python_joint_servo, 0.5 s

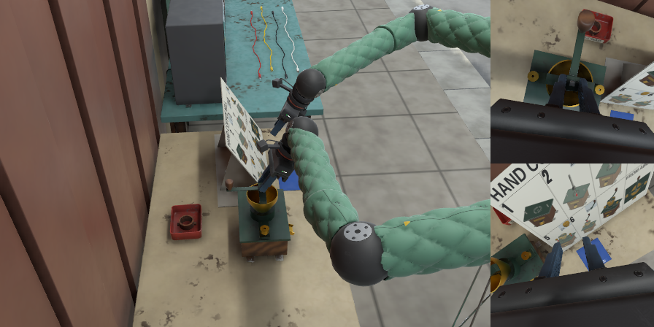R joints 59 64 -71 112 -133 72 65, 790 -416 259, 48 -12 -87, -24 -97 0, 36. L joints 77 10 -96 90 -134 83 93, 820 -173 231, 51 7 -86, 13 -99 0, 22. Torso joints 847. Camera 748 927 1220, 8 -77 -64, -100 -9 -3
right.servo_j([1.030, 1.125, -1.237, 1.948, -2.313, 1.255, 1.129])
right.gripper.move(0.036)
left.servo_j([1.348, 0.176, -1.673, 1.574, -2.345, 1.441, 1.631])
left.gripper.move(0.022)
torso.move(0.847)

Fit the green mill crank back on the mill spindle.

right.servo_j([1.030, 1.124, -1.237, 1.947, -2.313, 1.255, 1.128])
left.servo_j([1.344, 0.174, -1.676, 1.569, -2.350, 1.434, 1.627])
left.gripper.move(0.012)
